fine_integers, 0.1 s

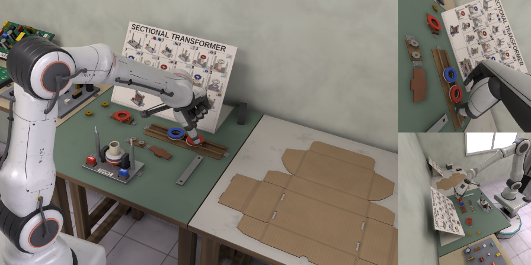R 637 -186 56, 18 -32 -93, 90 45 2, 42, tips 21 23 177, 21 110 178, 9 62 106, -14 57 94, -30 55 84. Base. Camera -479 -549 899, 77 24 -58, 33 -94 5
63749,-18570,5645,14767,23725,-2589,4174,2138,2279,17686,2107,10981,17814,891,6186,10560,-1399,5700,9361,-2999,5539,8429,0,0,0

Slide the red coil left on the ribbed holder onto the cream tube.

63675,-18563,5171,14770,23730,-2589,4200,2148,2254,17687,2104,10995,17815,890,6187,10572,-1411,5698,9298,-2950,5540,8423,-4,-13,0
